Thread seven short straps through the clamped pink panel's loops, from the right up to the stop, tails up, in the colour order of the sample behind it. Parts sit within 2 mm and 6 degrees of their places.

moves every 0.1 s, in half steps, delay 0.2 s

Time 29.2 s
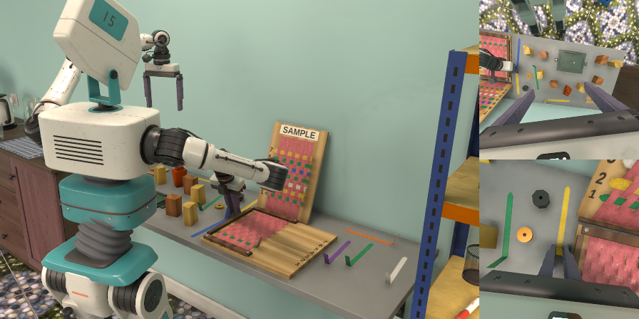C520 R495703647518594529583501445015e523631565 L425607684500600500408500538128e358553654

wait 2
R500482500
R502462496500498500500
R512440483499484498500
R523428465499466498500
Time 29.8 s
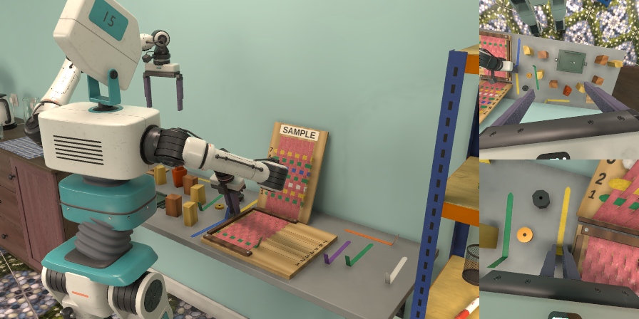C520 R495700647518594529584501445015e524630565 L425607685500600500408500538128e358553654

R535442445500446500500
R545466429498430501500
R550486425497424500500
R550496425497424500500
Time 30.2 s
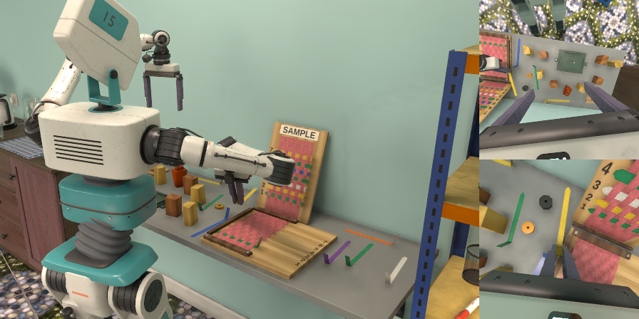C520 R501687638510594533596500473015e529617545 L425607684500600500408500538128e358553654

R552500421497428500500
R553500417500432500500
R556500414500436500500
R557502412497444500500
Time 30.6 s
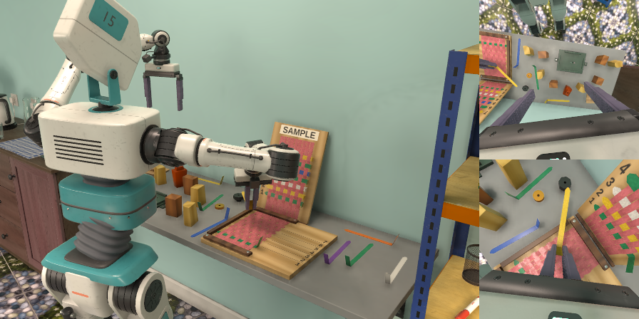C520 R512686621491594532596499528015e526604524 L425607685500600500408500538128e358553654

R557502412497452500500
R558500410497460500500e480478460
R560500409499470498500e479480465
R561500411500480500500e479478468
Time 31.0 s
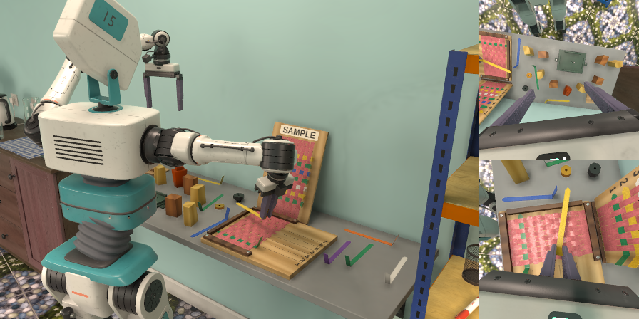C520 R525686601480595526578500562015e521596514 L425607685500600500408500538128e358553654

R561502411499486498500
R560500412499490498500
R562500412499492498500
R562502412498492501500
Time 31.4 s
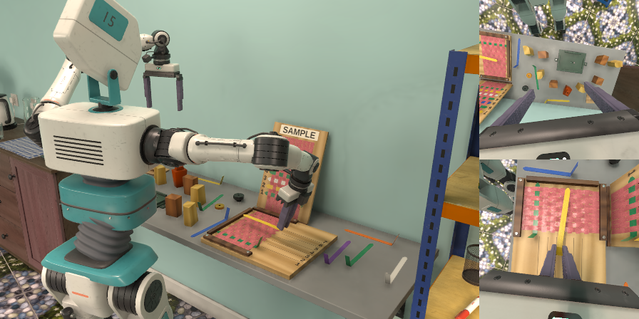C520 R538686582477595522569500572015e516592508 L425607684500600500408500538128e358553653

R562502412498494501500
R561502413499494498500
R552514421499494498500
R542530434499494498500
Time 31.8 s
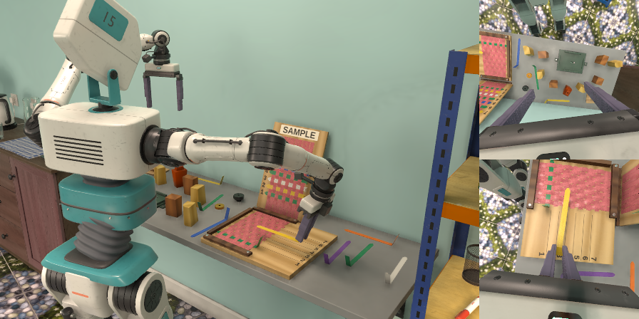C520 R551686562475595521566500576015e515591506 L425607684500600500408500538128e358553653

R526536463
R508532488
R499520498
hold
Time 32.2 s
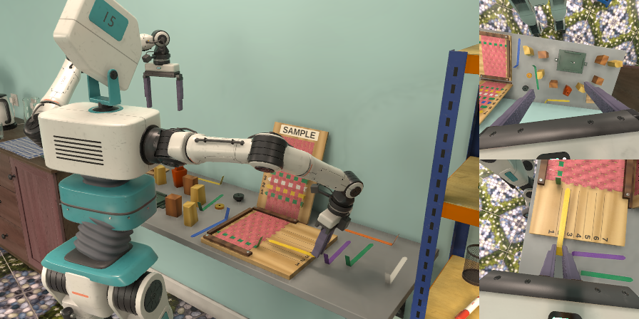C520 R559692551475595520563500578015e517593508 L425607684500600500408500538128e358553653

hold
hold
R491504508500498500500
R480510517
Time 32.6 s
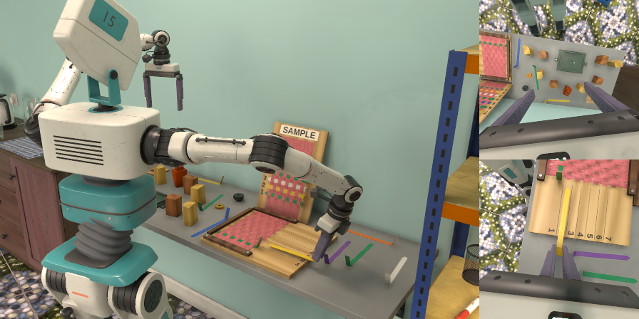C520 R559694551476595520563500578015e517593508 L425607684500600500408500538128e358553653

R472514523500498497500e496502493
R468512527
R465506529
R463502528
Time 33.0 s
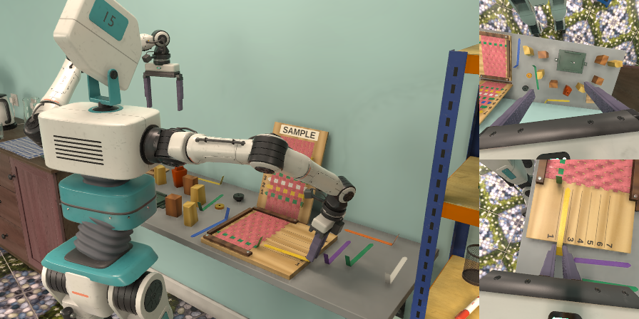C520 R553696555477595520562499579015e516593506 L425607684500600500408500538128e358553654

R465500529
R463500531
R452502537501500502500
R443502544503500503500
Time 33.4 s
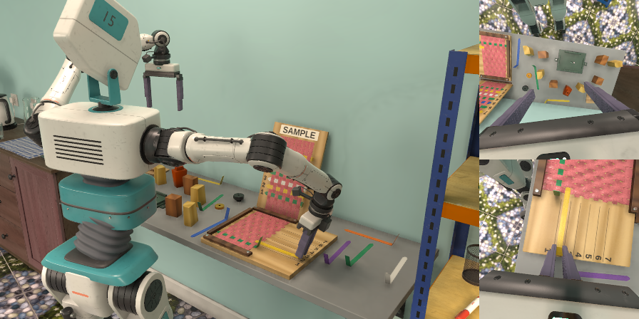C520 R545697562477595519562499579015e515591506 L425607684500600500408500538128e358553654

R438502551
R437502552503500503500
R434502552
R437500549
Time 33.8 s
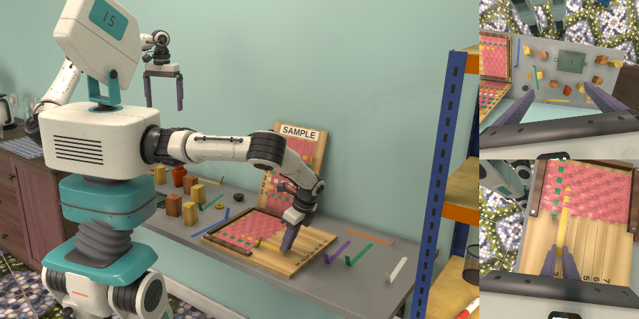C520 R532697572475595521562499579015e516590507 L425607684500600500408500538128e358553654

R449500539
R463500531
R474500522e505512506
R483500514
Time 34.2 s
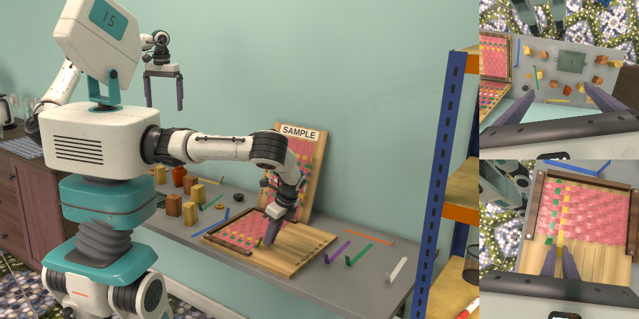C520 R521697581475594521562499579015e517591509 L425607684500600500408500538128e358553654

R491500508
hold
hold
R497500503501500502510
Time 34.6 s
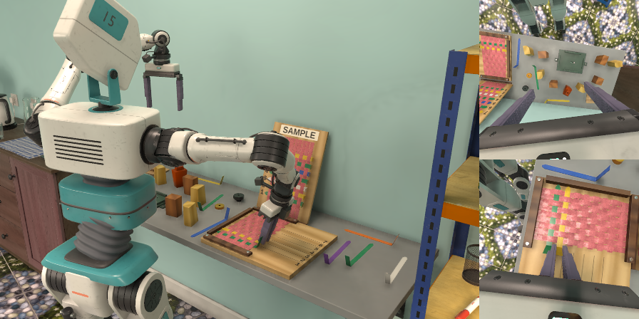C520 R519697583475595521562499579015e518592509 L425607684500600500408500538128e358553654

R497500503501500502506
hold
hold
R500492497
R505476496
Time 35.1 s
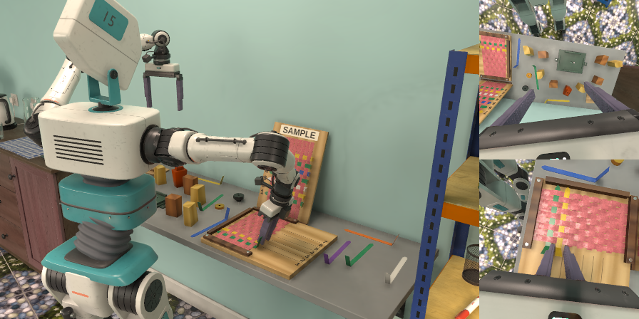C520 R518697583474594521562499579021e518592509 L425607685500600500408500538128e358553654

R520460486497506500500
R542448473493516498500
R566454461489528496500
R584474451488538495500
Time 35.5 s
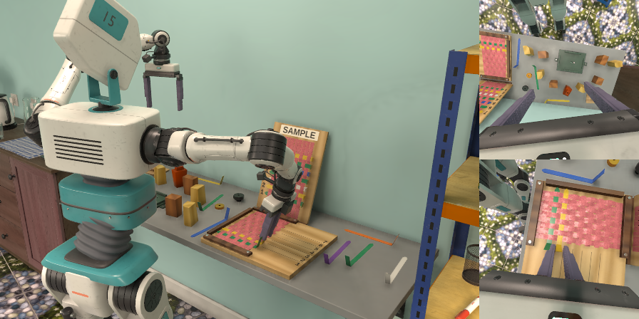C520 R523689580476595521566500575021e514589505 L425607685500600500408500538128e358553654

R590492446486544493515e490490490
R595500445486546493500e494498492
R595502445488546492500
R595502445490546490500
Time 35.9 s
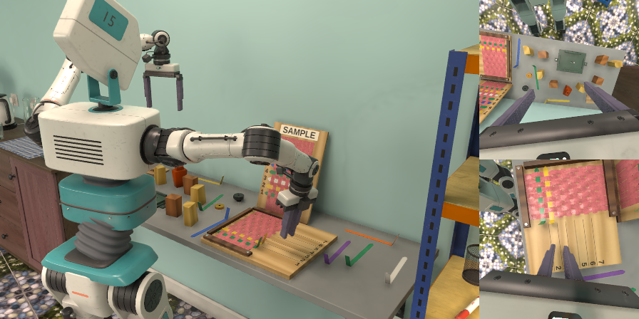C520 R542686569486598517586503550026e512587503 L425607684500600500408500538128e358553654

R595502445492548491500
R595502445492548491500
R593504444494546489500
R595504445495546488500
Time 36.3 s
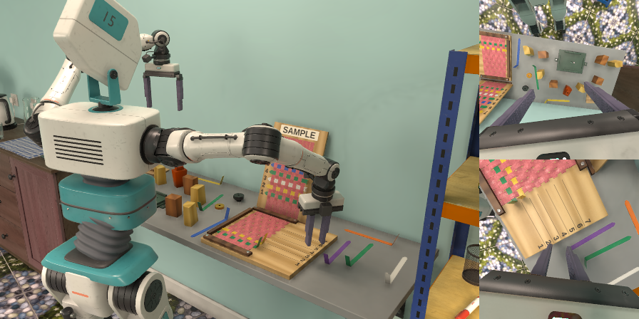C520 R563686557498599514599500516036e513586504 L425607684500600500408500538128e358553654

R593502444495548488500
R595502445497548487500
R595502445500546487500
R595502445500546487500e519530520
